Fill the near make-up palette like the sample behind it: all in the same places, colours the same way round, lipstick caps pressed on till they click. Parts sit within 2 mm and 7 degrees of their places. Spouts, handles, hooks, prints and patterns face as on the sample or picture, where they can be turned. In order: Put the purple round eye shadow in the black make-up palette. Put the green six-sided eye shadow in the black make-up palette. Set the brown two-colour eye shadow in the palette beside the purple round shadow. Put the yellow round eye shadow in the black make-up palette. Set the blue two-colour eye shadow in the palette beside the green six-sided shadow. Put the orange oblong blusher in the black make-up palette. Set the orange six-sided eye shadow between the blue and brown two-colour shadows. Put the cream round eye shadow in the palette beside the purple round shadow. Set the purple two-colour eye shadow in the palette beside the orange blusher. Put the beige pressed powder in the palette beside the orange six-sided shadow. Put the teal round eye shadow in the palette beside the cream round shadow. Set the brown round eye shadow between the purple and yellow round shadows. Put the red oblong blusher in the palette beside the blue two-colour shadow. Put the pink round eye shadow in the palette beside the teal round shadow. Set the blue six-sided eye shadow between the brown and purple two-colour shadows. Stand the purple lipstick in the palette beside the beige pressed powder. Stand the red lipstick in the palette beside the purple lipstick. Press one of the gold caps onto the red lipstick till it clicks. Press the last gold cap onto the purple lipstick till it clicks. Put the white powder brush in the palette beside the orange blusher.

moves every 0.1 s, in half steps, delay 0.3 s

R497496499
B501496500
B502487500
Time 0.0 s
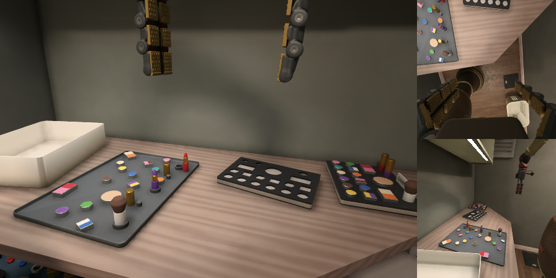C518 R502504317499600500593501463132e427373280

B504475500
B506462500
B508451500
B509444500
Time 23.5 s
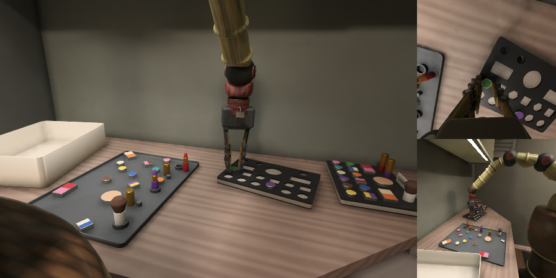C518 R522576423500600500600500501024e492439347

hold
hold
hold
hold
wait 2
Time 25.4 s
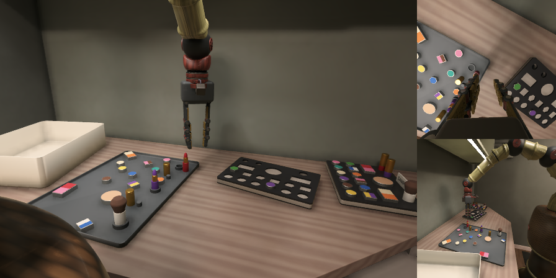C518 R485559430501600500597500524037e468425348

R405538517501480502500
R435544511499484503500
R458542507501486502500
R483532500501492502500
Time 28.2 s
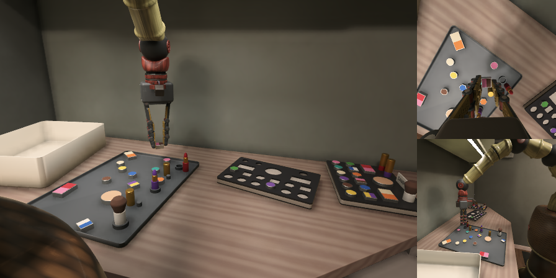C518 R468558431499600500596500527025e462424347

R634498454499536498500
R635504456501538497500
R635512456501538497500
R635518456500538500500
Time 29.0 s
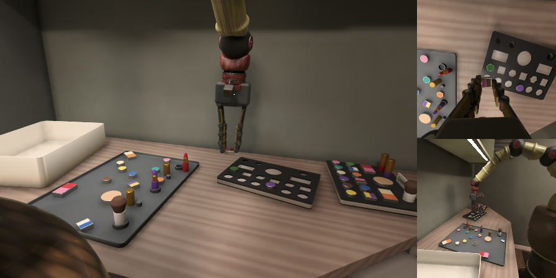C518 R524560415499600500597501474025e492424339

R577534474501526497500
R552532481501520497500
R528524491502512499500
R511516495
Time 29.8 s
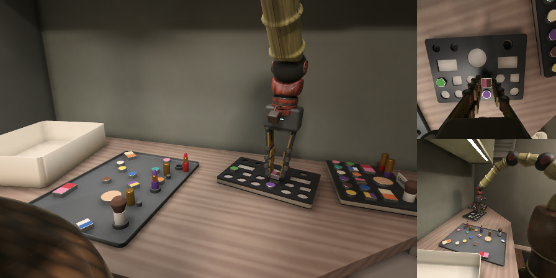C518 R550572407499600500587501450025e507435337

hold
hold
R497496499
R494496499
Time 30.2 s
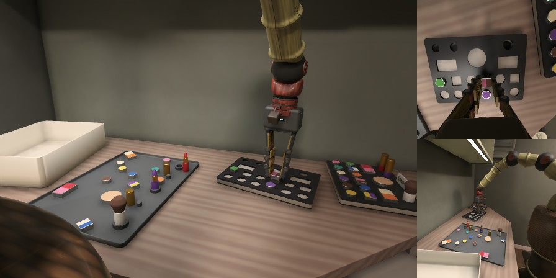C518 R550572407500600500587501450025e507435337

Re506508515
hold
R499496498
hold
R499498498
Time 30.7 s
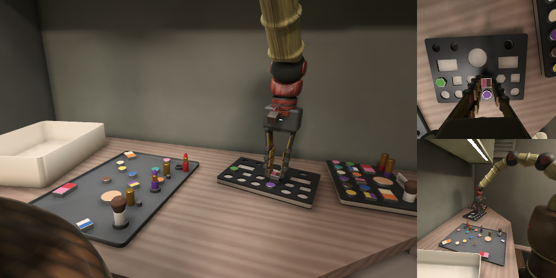C518 R549572407500600500587500450025e507435338

R499504498
R499508498
R498508497
R499506498
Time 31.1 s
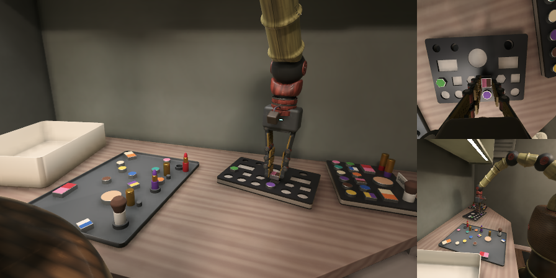C518 R549573407500600500587501450025e507435338

R498506497
R498506497
R499504498
hold
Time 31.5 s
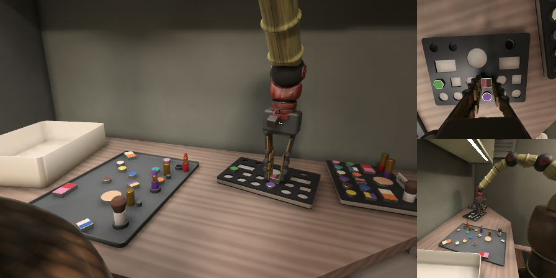C518 R549575407500600500587501450025e507437338

hold
hold
R498498497500500500510
R498498497500500500504
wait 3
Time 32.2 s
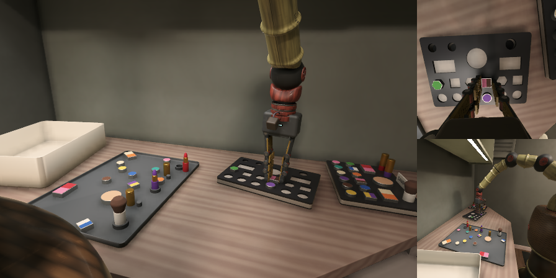C518 R549576407500600500587500450025e508437339

hold
R497482499
R493466500500498500508
R473452504500496500500
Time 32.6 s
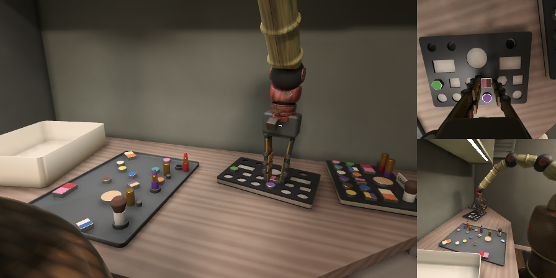C518 R549576407500600500587500450029e508437339

R446448506500492500500
R416452512500490500500
R395458516500488500500
R377468519500486500500
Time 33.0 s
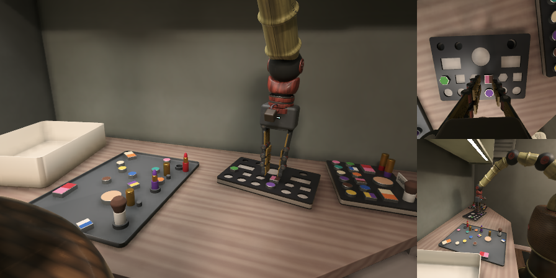C518 R544569408499600500588501453029e504431337

R370474519500486500500
R367480519498484501500
R368484520498484501500
R368490520498482501500
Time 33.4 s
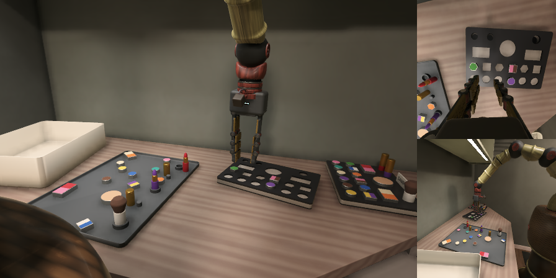C518 R520562411500600501592500461037e490422338

R367494519499482503500
R367496519501482502500
R368498520501482502500
R367502519501482502500
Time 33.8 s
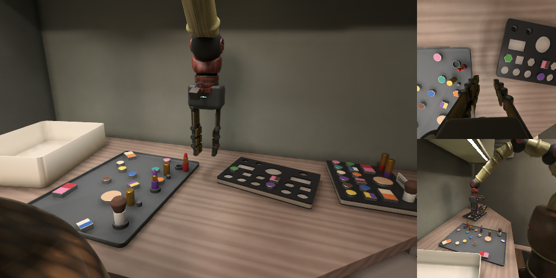C518 R492560415500600499596499473037e475418341

R368508520501484502500
R370514519501484502500
R374520518499484503500
R386526518499486503500
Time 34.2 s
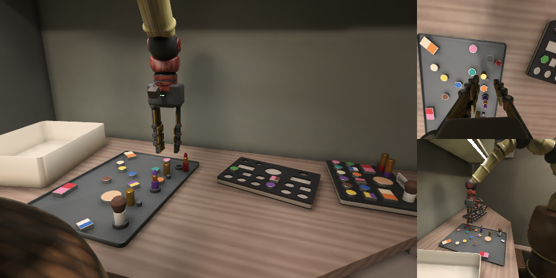C518 R464561420501600500599499485037e459419343

R403532514501486502500
R429534510501488502500
R455534505501490502500
R480528502
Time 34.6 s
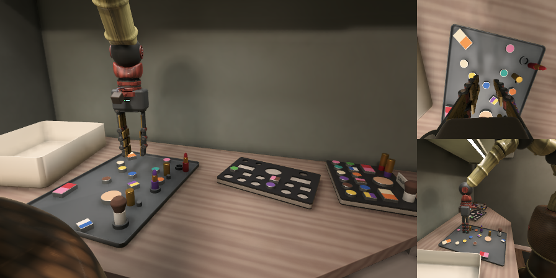C518 R440567423501600499600499496037e446425347

R492518498
R499506498
hold
hold
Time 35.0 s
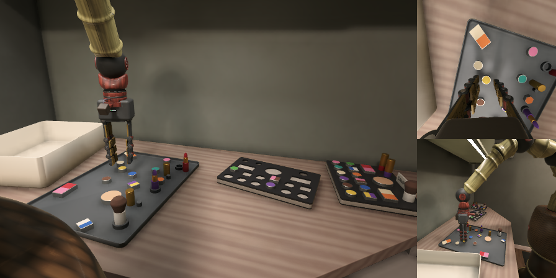C518 R434574424500600499600500500037e442430350

hold
hold
R503496498
R505496497
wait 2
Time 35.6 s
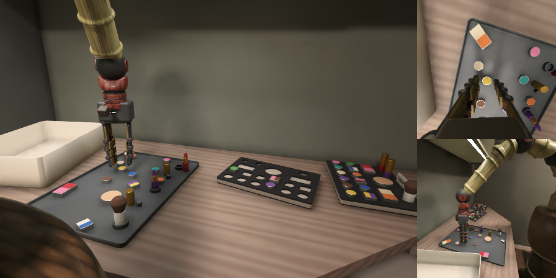C518 R434574424500600500600500500037e443430350

hold
R501506497
R499516496
R499520496
R499514498500500500480
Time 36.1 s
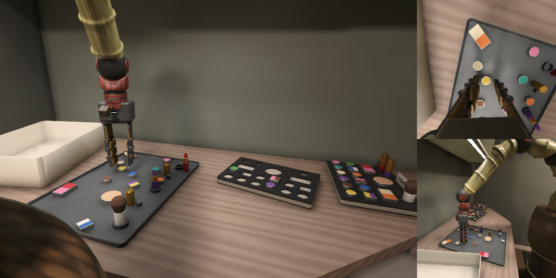C518 R434574424500600500600500500037e443431350

R501506497
R502502496
hold
hold
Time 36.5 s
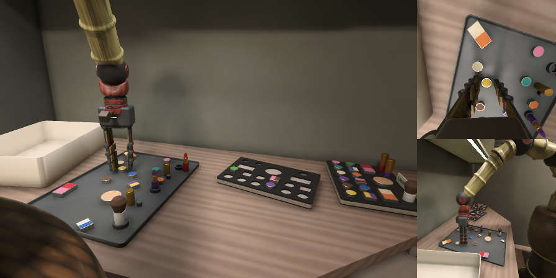C518 R434579424500600499600500500037e442434351

Re498504511
hold
hold
R501496497500500500491
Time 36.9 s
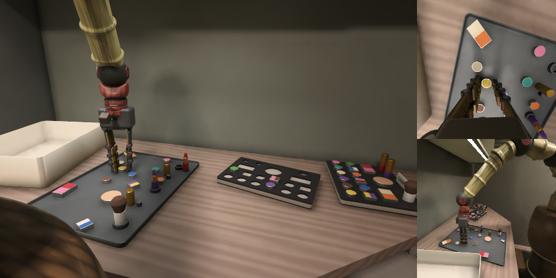C518 R434579424500600499600500500025e442433351

hold
hold
R505482497
R511468495
R534456489503502501500
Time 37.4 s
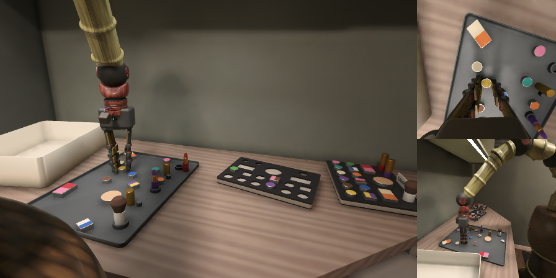C518 R434579424500600499600500500024e442433352

R557454478500506500500
R584454471500510500500
R603458466498512501500
R619466462498512501500
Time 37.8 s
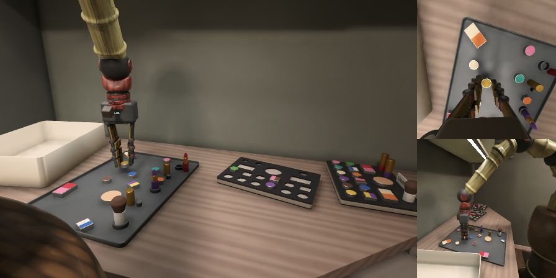C518 R440572422500600500600500499024e446426348

R625470460499514498500
R630474459499514498500
R629478458499514498500
R631482458499516498500
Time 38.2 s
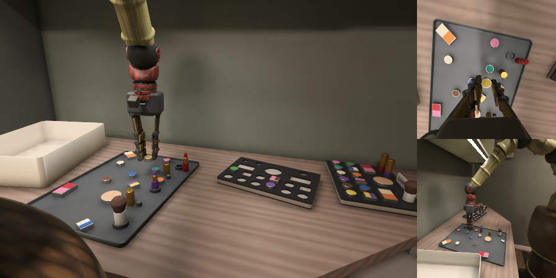C518 R463565416499600500599501490024e460419343

R631484458501516497500
R631488458499516498500
R631490458499516498500
R633492460499516498500
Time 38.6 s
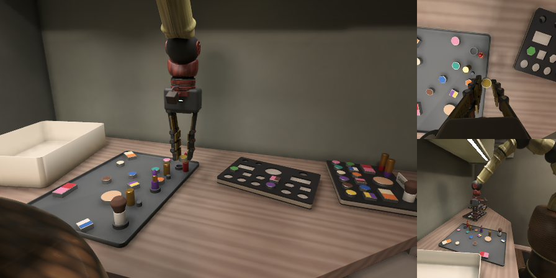C518 R490562408499600500598501479024e474415338

R633494460502516499500
R631498458502516499500
R630504457499516498500
R631510458499514498500
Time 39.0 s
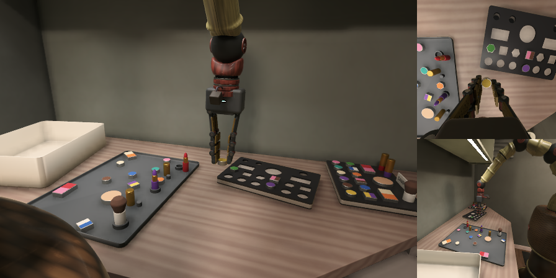C518 R518561400499600500595501468024e489415333

R628514460499514498500
R615520462501512497500
R599526468501512497500
R572532475501510497500
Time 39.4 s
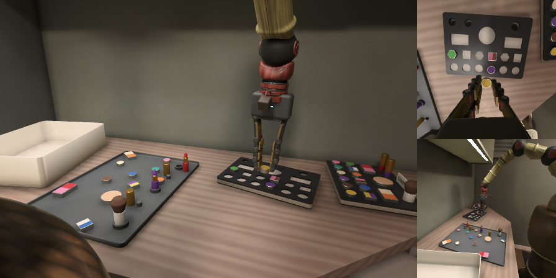C518 R545563392498600500591501458024e504420329

R547532484501508497500
R523526491
R507516495
R497506499
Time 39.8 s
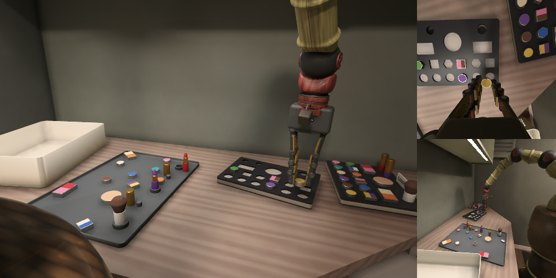C518 R562570387499600500587501451024e514428327

hold
R497496499
hold
hold
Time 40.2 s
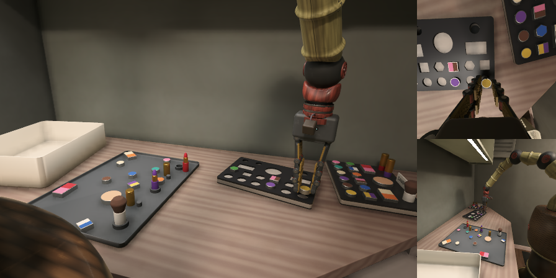C518 R563572387500600500587500451024e515430328

hold
R494496499
R493496500
hold
hold
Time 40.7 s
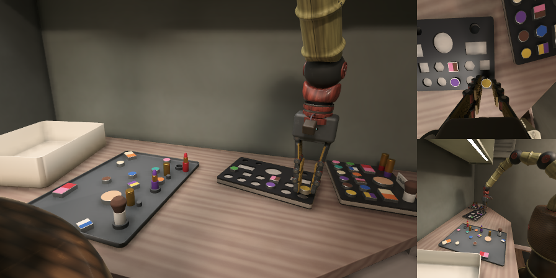C518 R563573387500600500587500451024e515430328

hold
R497498499
R497502499
R497508499
R496508498
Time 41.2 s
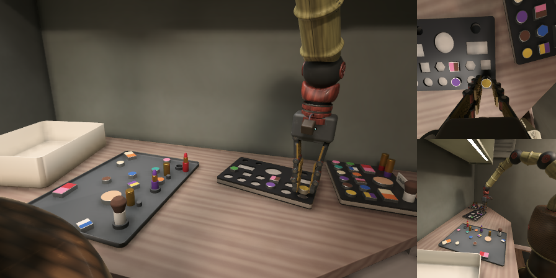C518 R563573387500600500587500451024e515430328

R496508498
R499506498
R499506498
R499504498
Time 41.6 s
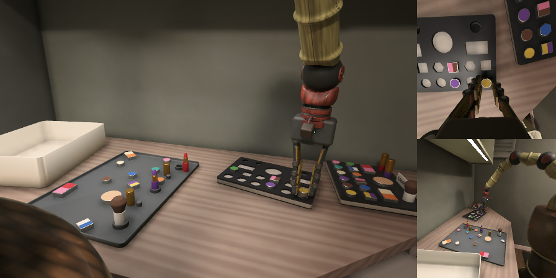C518 R562575388500600500587500451024e515431328

R496500498
hold
hold
hold
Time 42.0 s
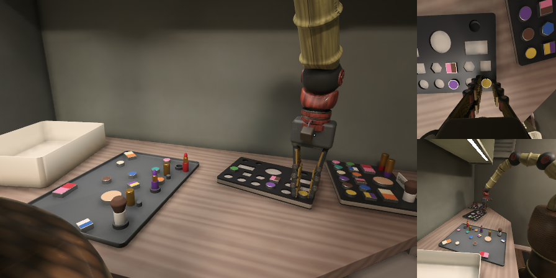C518 R563576388500600500587500451024e516432329

R497498499500502500510
R497498499500502500505
R497498499500500500500
hold
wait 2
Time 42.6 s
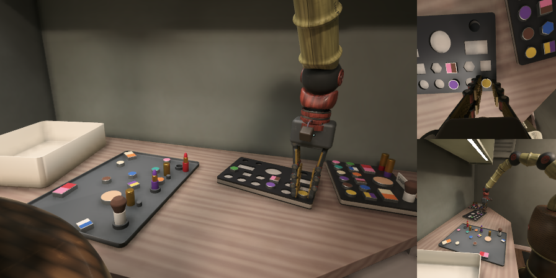C518 R562576387500600500587500450024e516432329

hold
hold
R498480497
R492466496500500500508
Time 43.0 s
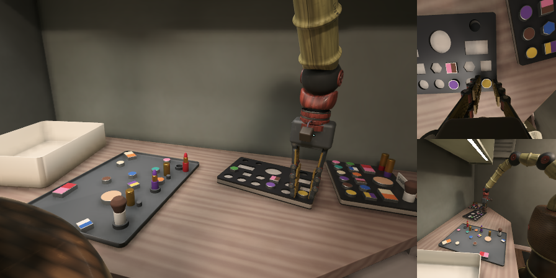C518 R562577388500600500587500450029e516433329

R471450493500502500500
R442446486
R414446481500504500500
R393452474500504500500
R375460470500504500500
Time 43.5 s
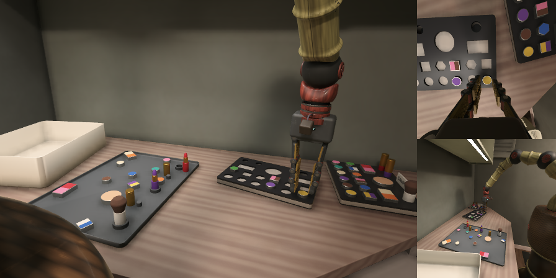C518 R559570387500600500586500450029e511424326

R368464470498506501500
R364472468498506501500
R364476468499506503500
R362478466499506503500
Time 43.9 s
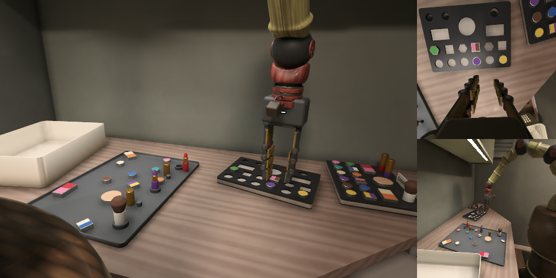C518 R536561381501600501585500447037e497410322

R362480466499506503500
R362486466499506503500
R362490466499506503500
R361492467499506503500
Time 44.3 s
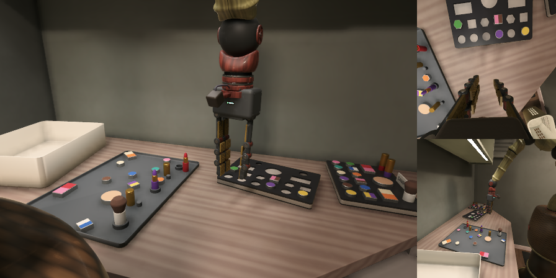C518 R508556374501600500582500443037e481400318

R361496467499506503500
R362500466499506503500
R364506465499506503500
R364514468499506503500
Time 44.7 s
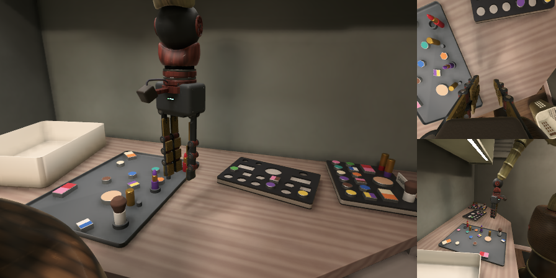C518 R480555367501600500580500440037e466394315

R368526467499506503500
R390544474499506503500
R420558479499506503500
R458564488
